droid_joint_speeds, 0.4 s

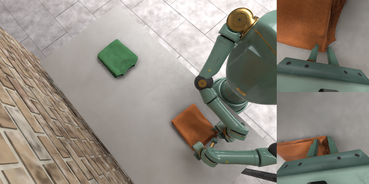R joints 61 -8 -92 75 88 -115 128, 367 79 817, 8 -17 -98, 9 98 -17, 32. L joints 60 13 -67 61 90 -93 -115, 529 66 817, -3 -20 -98, 8 98 -20, 29. Torso joints 363. Base. Camera 728 -108 1979, -15 -26 -95, -74 67 -6

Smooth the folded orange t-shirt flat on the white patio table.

[0.03, -0.08, -0.05, -0.12, 0.12, -0.14, 0.08, 0.81, -0.04, 0.04, 0.06, 0.04, 0.02, 0.09, -0.09, 0.82, 0.000, 0.000, 0.000, 0.000]
